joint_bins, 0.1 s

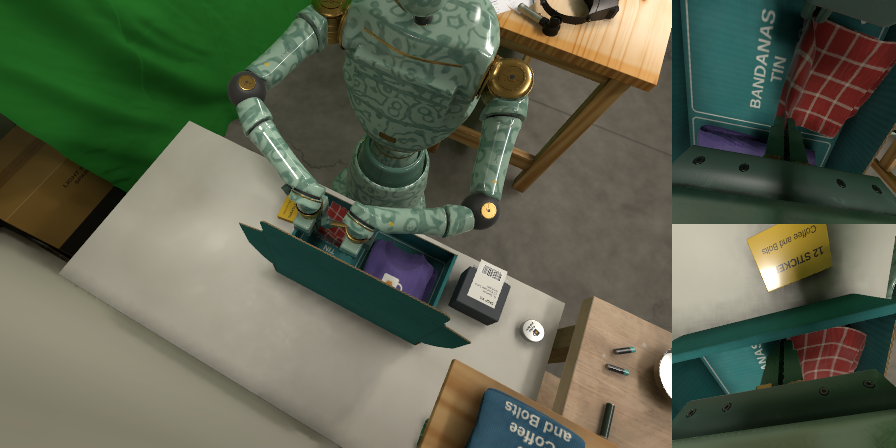R joints 99 18 -107 85 115 -82 1, 526 -63 829, 0 5 -100, -100 2 1, 3. L joints 76 19 -74 85 105 -113 8, 528 66 832, 0 -5 -100, -100 0 0, 3. Torso joints 266. Base. Camera 888 174 1864, -36 -16 -92, -46 89 2

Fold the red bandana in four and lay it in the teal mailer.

125 126 129 121 127 129 124 12 126 126 129 122 124 131 122 12 128 128 128 128
